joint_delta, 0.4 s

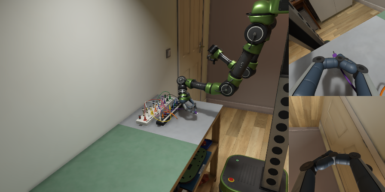R joints 15 7 113 -56 -102 -37, 532 -503 1064, 56 -65 -52, 83 48 28, 0, tips 0 -18 146, 12 -22 97, -12 20 146. L joints -7 15 78 -42 -111 -145, 429 256 882, -71 17 -68, 48 82 -30, 0, tips 0 9 147, 12 21 97, -12 -11 145. Torso joints 684. Base. Camera -48 1650 1624, 50 -78 -39, -86 -51 -7

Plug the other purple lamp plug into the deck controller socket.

R500500499500500500501t500500500i500501499m500501500 L451486718524500484500t500487495i500500500m500517492 B500500500
